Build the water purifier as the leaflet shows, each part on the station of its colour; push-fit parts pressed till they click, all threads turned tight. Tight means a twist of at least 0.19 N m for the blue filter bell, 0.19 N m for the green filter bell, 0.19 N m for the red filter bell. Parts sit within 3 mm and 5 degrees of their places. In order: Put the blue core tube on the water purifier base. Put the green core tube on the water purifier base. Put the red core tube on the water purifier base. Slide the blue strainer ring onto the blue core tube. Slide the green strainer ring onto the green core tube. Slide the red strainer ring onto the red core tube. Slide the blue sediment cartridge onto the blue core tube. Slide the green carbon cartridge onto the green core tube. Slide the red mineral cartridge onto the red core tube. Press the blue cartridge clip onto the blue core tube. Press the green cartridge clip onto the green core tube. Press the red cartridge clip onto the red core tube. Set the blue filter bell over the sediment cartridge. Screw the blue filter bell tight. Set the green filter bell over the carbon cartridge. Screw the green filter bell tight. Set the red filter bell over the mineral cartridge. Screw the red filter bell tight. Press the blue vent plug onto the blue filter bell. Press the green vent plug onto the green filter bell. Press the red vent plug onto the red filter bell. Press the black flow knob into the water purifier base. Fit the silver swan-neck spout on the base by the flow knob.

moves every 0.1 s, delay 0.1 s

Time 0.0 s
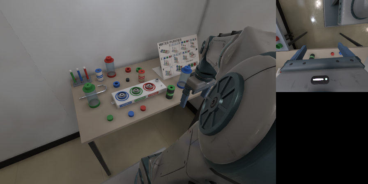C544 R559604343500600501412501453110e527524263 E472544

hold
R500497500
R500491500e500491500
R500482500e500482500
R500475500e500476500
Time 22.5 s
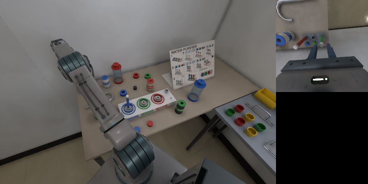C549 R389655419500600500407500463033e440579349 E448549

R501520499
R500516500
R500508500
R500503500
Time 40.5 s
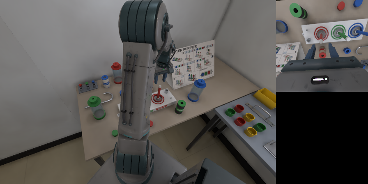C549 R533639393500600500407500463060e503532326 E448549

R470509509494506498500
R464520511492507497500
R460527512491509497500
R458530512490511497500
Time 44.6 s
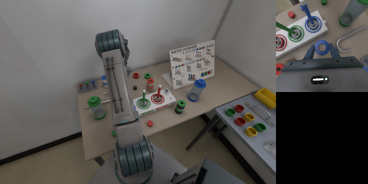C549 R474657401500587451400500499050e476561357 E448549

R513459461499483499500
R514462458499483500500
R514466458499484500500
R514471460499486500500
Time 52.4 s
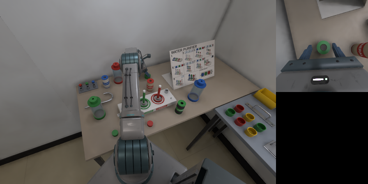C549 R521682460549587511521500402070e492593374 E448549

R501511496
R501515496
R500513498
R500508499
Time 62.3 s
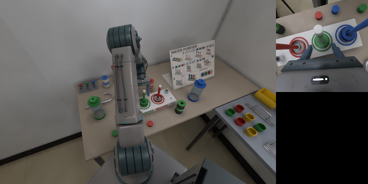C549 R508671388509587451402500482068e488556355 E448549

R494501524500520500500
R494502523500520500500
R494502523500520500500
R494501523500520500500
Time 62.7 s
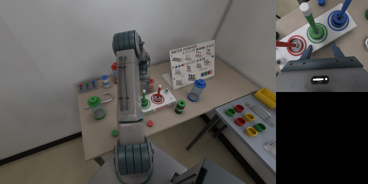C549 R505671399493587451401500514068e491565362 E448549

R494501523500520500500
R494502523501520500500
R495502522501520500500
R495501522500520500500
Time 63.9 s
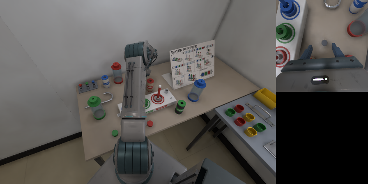C549 R499672426460587471442500582068e499579369 E448549

R496502523500520500500
R496501524500520500500
R496501524501520500500
R496501525501519500500
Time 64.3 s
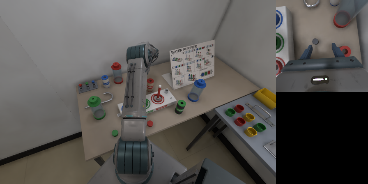C549 R497673436453587483467500595068e501582370 E448549

R496502525500519500500
R496501526500520500500
R497501526501520500500
R497502527501520500500
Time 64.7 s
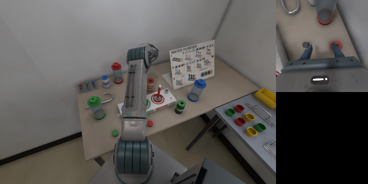C549 R496673446450587497495500600068e502585371 E448549

R497504527500520500500
R496508528500520500500
R497513525501519500500
R498518517501513500500
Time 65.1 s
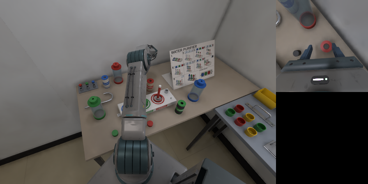C549 R494676457451587511523500597068e501589373 E448549

R499518510500506500500
R499512504
hold
hold
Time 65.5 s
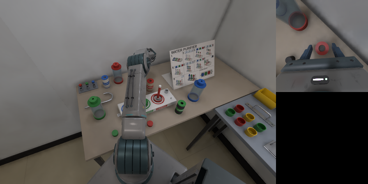C549 R494682461452587515531501595068e501595374 E448549

hold
hold
R501505499
R502510498
R501513498
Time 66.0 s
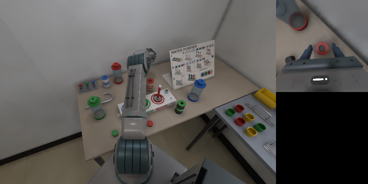C549 R494682461452586515531500595068e501595374 E448549

R500511499
R500507499
hold
hold
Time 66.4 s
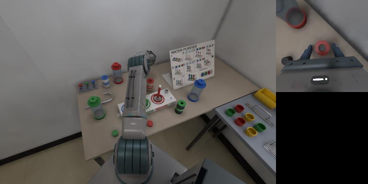C549 R494686460452586515531500595068e501598375 E448549

R500500500500500500480
hold
hold
R500500500500500500497
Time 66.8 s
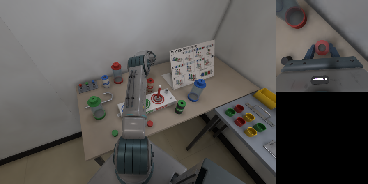C549 R494687460452586515531500595049e501598375 E448549

R500497500
R501484499
R502468496500499500496
R506456488501494500508
R510453480500488500500
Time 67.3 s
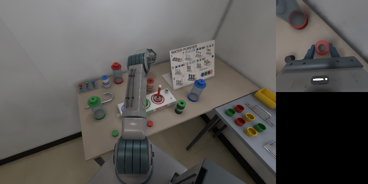C549 R495681460452586515530500595048e501593374 E448549

R514458474500483500500
R516466470499480500500
R516473467499479500500
R518477466499479500500
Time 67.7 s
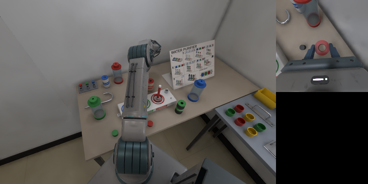C549 R501662449450587503506499600049e504578368 E448549

R519480465499479500500
R519483465499479500500
R518484465500479500500
R519485466500479500500
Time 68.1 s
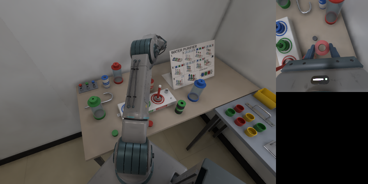C549 R507655436451587491481500598049e506572365 E448549

R519485466499479500500
R519485466499479500500
R519484466500479500500
R520484466500480500500
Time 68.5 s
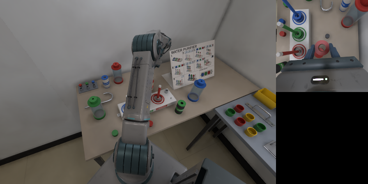C549 R515649422456587477453500588049e508565361 E448549

R521484465499480500500
R521484465499480500500
R522483464500479500500
R522482463500479500500
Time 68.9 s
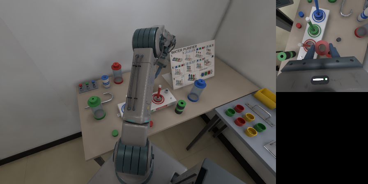C549 R523643408464587466430500571049e509557355 E448549

R521486464499482500500
R519493468499485499500
R514507478500490499500
R508521487500495500500
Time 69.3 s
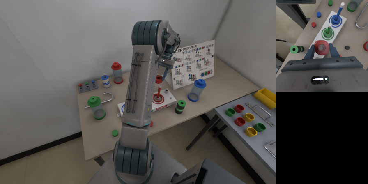C549 R532637394475587457414500551049e509549348 E448549

R503537495
R501547499
R500549500
R500544500
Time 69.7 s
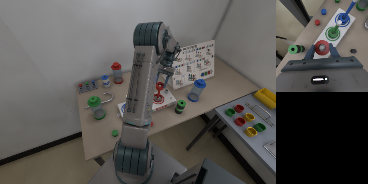C549 R534650390477587456412500547049e511553351 E448549

R500534501
R499525501
R499514500
hold
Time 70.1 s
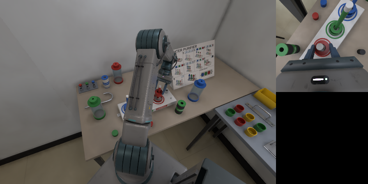C549 R534665391477587456412500547049e512560357 E448549

hold
hold
hold
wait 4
R501505499
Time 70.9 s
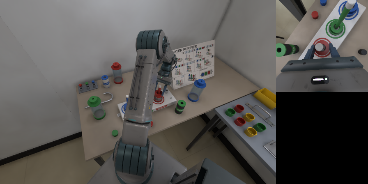C549 R534667391477587456412500547049e512561357 E448549

R501509498
R501512498
R500511499
R500508500
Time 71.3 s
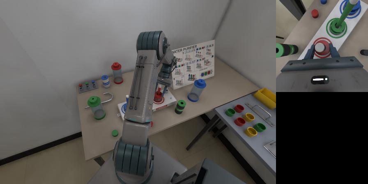C549 R534670390477587456412500547049e513562358 E448549

R500505500
R500505500
R500505500
R500505500
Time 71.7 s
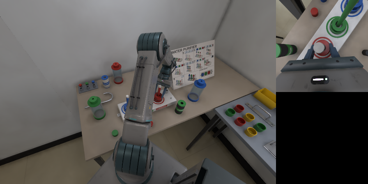C549 R534673390477587456412500547049e513564359 E448549

R500503500
R500502500
hold
hold
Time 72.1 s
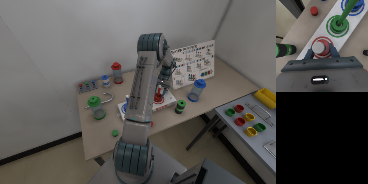C549 R534674390477587456412500547049e513565360 E448549

hold
R500503500
R500507500
R500507500
R500504500500500500519
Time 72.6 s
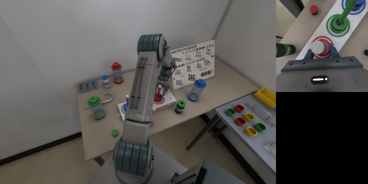C549 R534676390477587456412500547049e513566360 E448549

R500502499
hold
hold
R500497500
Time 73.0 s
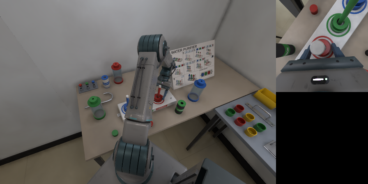C549 R534677390477587456412500547068e514566361 E448549

R500485500
R500470500
R500455500
R499448500
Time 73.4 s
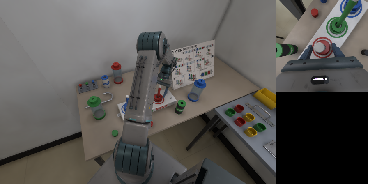C549 R534666390477587456412500547068e512560357 E448549

R495445502501499499500
R489447504502498499500
R481455508503497498500
R474465512504497498500
